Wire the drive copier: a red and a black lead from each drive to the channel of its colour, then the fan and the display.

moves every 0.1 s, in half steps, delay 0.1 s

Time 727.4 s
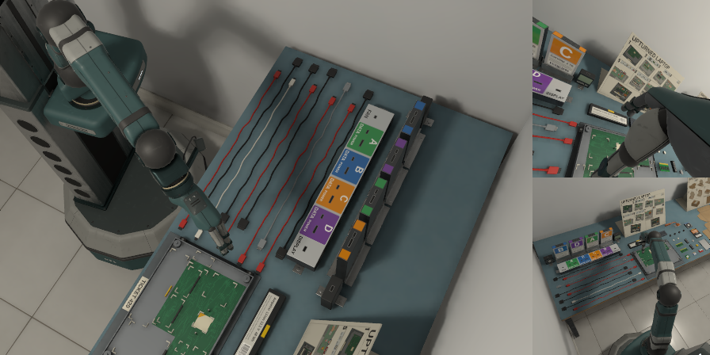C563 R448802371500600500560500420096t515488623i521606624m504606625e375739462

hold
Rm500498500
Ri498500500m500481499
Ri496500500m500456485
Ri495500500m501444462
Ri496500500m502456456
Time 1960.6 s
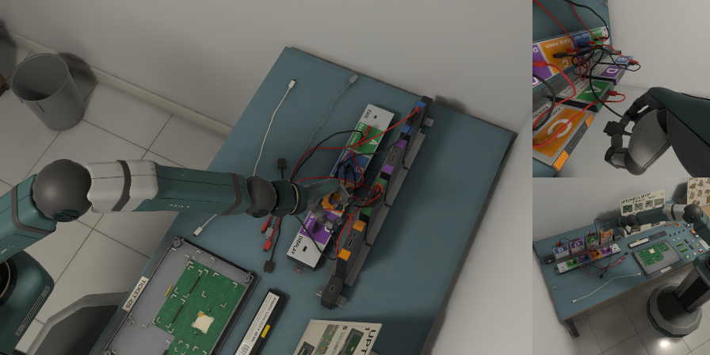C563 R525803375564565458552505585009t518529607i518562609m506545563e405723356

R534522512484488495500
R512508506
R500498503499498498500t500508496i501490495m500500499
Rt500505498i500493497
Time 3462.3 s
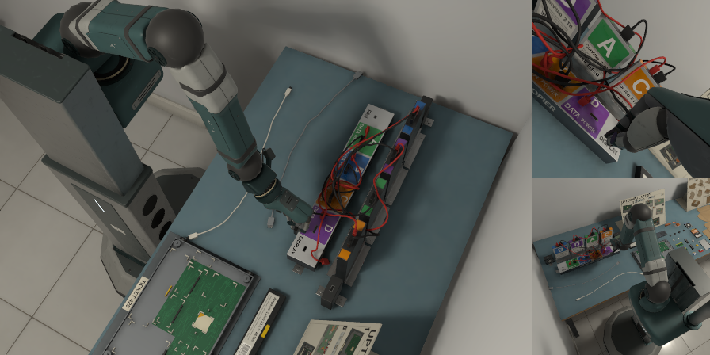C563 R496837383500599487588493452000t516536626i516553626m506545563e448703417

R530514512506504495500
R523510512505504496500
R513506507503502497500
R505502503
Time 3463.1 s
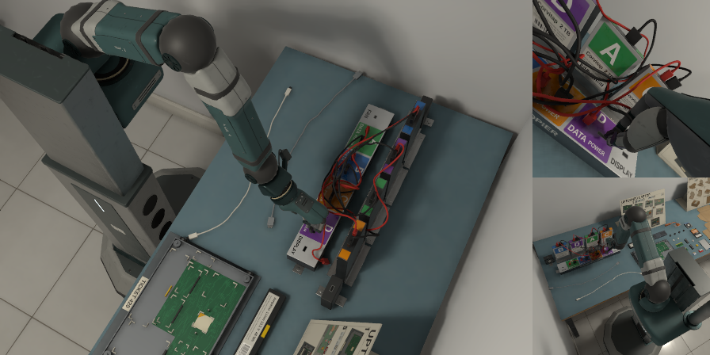C563 R503840386503600491586493449000t516536626i516553626m506545563e450706418

R503502503498498501500
R507504505496494501500
R508506507496494501500
R507506505496494501500
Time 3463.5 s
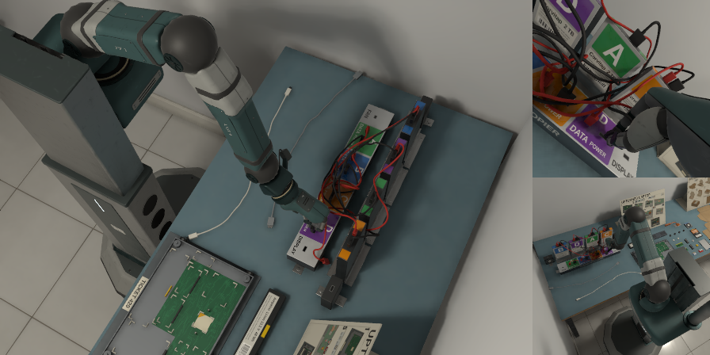C563 R504841386503599489588493452000t516536626i516553626m506545563e451707419

R504502505497496500500
hold
hold
hold
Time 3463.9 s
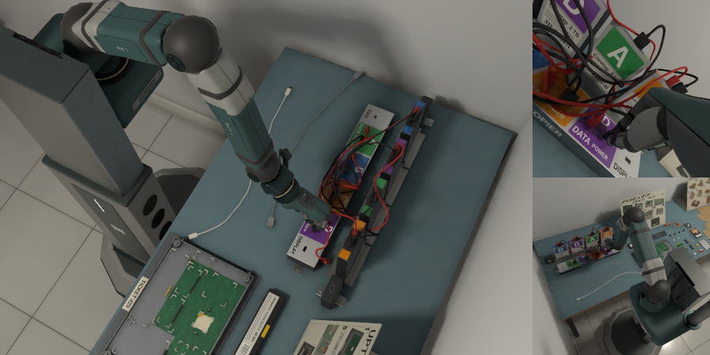C563 R504841387503599488588492454000t516536626i516553626m506545563e452708419

hold
hold
hold
hold
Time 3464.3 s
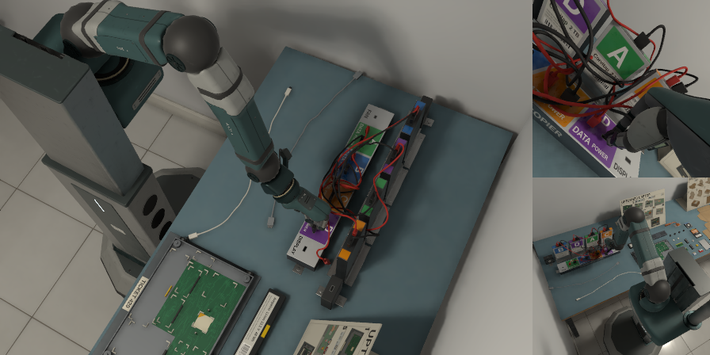C563 R504841387503599488588492454000t516536626i516553626m506545563e452708419

hold
R499496498499500498500
R499494498499502496500
R497496497498504494500
R497498497498502494500
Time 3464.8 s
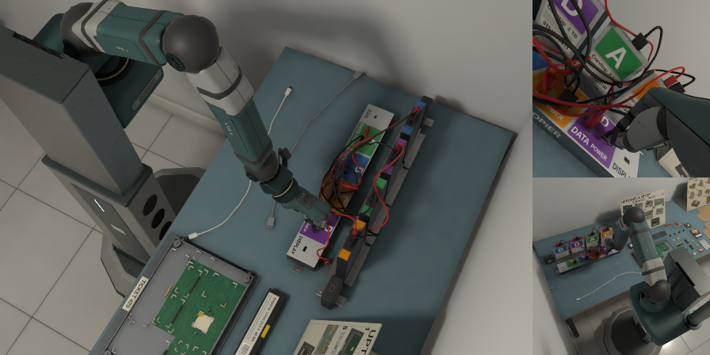C563 R504840387506599487588489453000t516536626i516553626m506545563e451707419

hold
R500500500499500498500
hold
hold
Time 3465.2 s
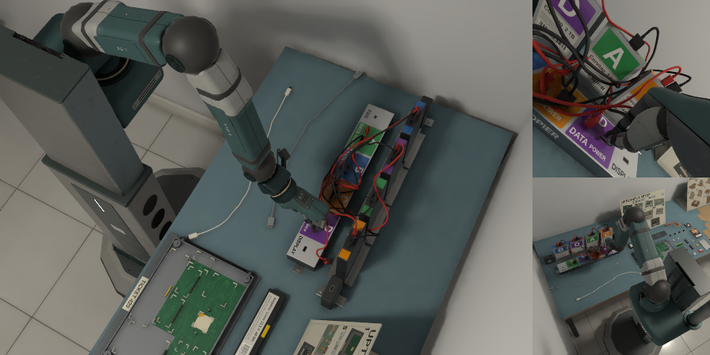C563 R504840386507599486587487453000t516536626i516553626m506545563e452708419

R500502500501500502500
R501504502503500503500
R501504502501498504500
R500504503501498504500
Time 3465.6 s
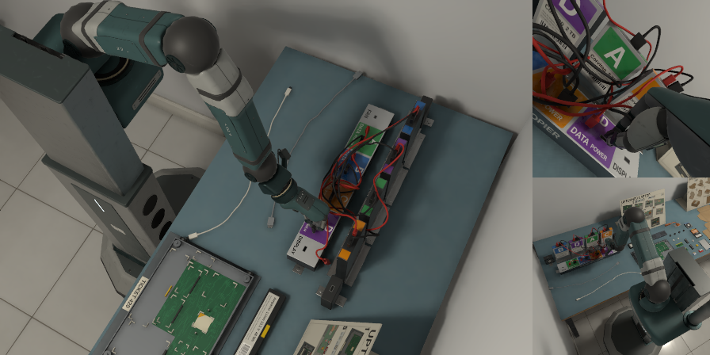C563 R504841387505599487588489453000t516536626i516553626m506545563e452708419

hold
R501502502
hold
hold
R502500499
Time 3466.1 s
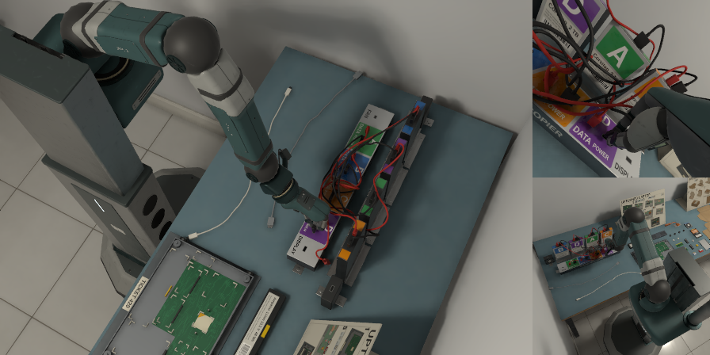C563 R504842387504599488588490454000t516536626i516553626m506545563e452708419

R505500496
R503502497
hold
R500502500
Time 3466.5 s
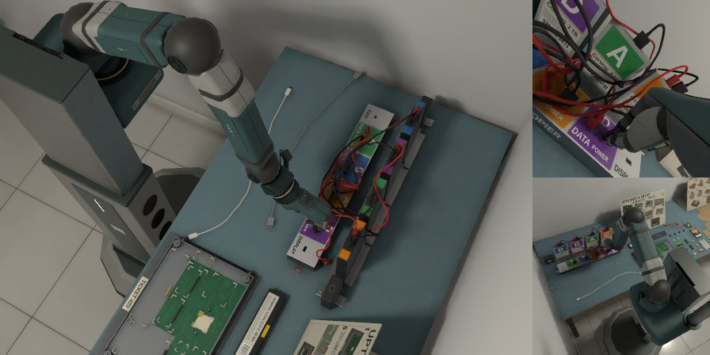C563 R505842387504599488588490454000t516536626i516553626m506545563e452709419

hold
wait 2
R500500500
R500502500
R500504500
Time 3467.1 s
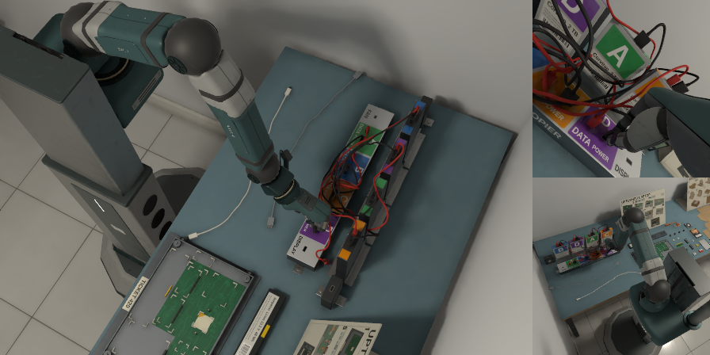C563 R505842387504599488588490454000t516536626i516553626m506545563e452709419

R500504500
hold
hold
R500504500
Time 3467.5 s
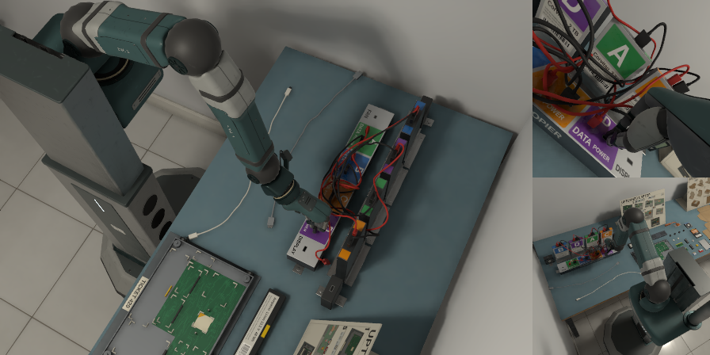C563 R505843387505599488588490454000t516536626i516553626m506545563e452709419

R500506500
hold
hold
R500502500
R498498501
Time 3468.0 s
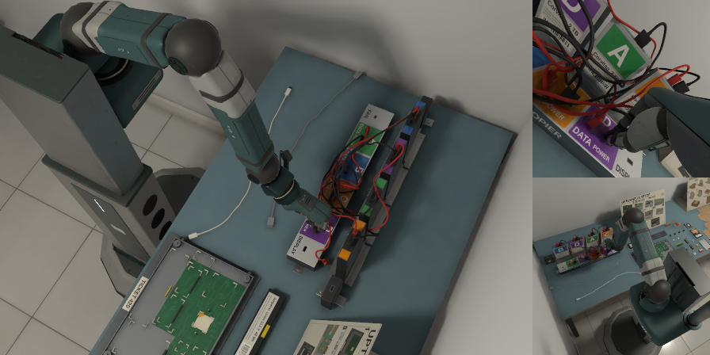C563 R505843387505599488588490454000t516536626i516553626m506545563e452709419

R497498503
R495498504
R497500503
R500502500
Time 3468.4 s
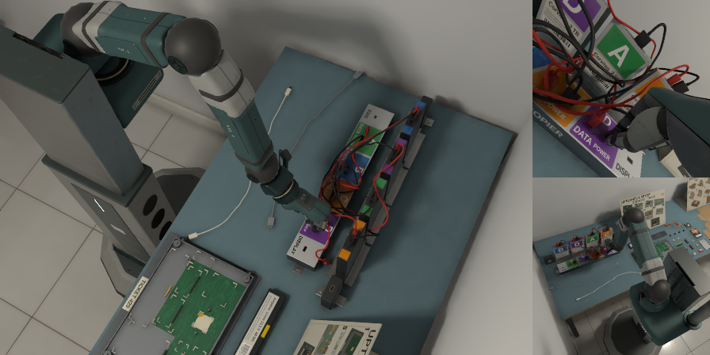C563 R504842387504599488588490454000t516536626i516553626m506545563e452709419

hold
hold
R500504500
hold
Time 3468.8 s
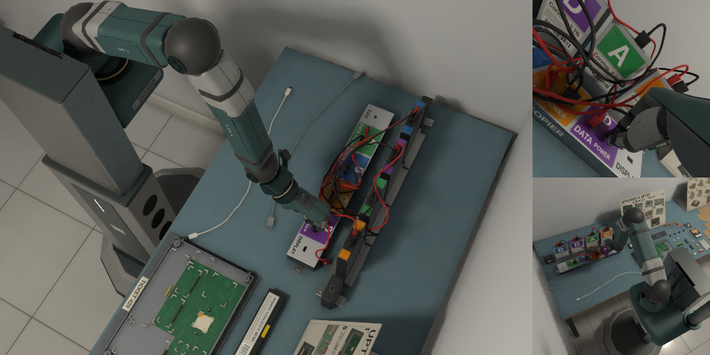C563 R504842387504599488588490454000t516536626i516553626m506545563e452709419

R499506498
R499508498
hold
R500506500
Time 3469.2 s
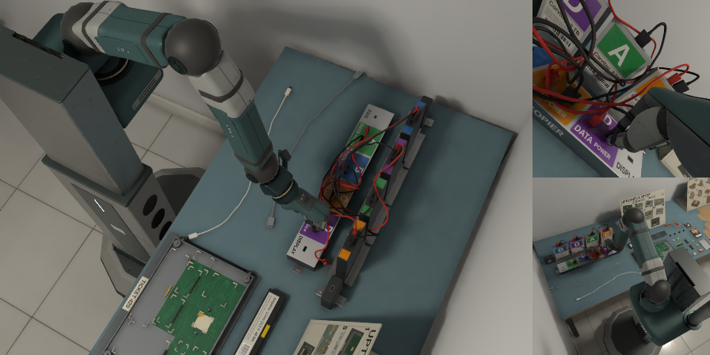C563 R504843387505599488588490454000t516536626i516553626m506545563e452709419

hold
hold
R502506499
hold
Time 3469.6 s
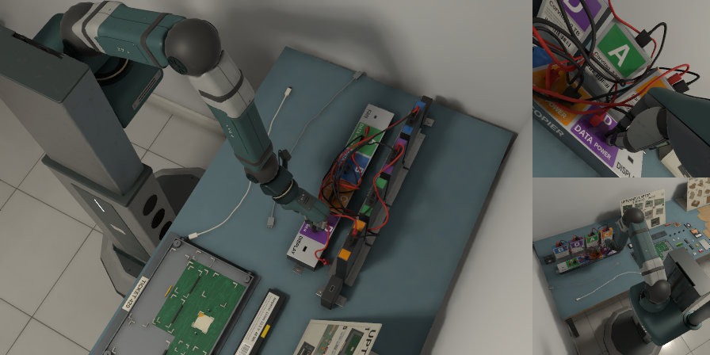C563 R504843387505599488588490454000t516536626i516553626m506545563e452709419

R500506500
R497506500
hold
R500506500
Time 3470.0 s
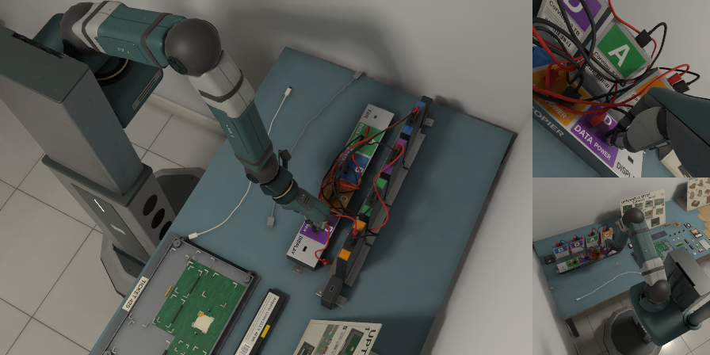C563 R504843387505599488588490453000t516536626i516553626m506545563e452709419

hold
hold
R500502500
R500498500
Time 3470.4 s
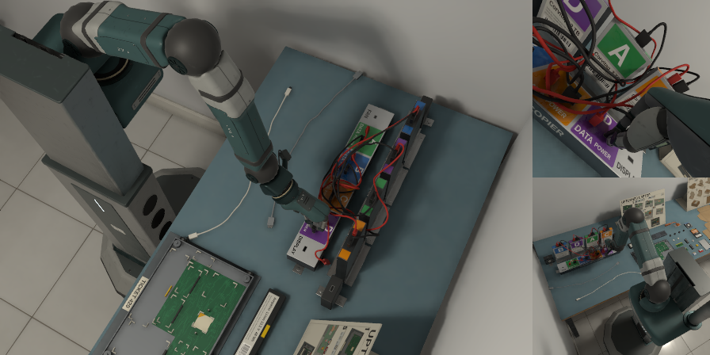C563 R504843387505599488588490453000t516536626i516553626m506545563e452709419

R502498499
R502498499
hold
R502502499
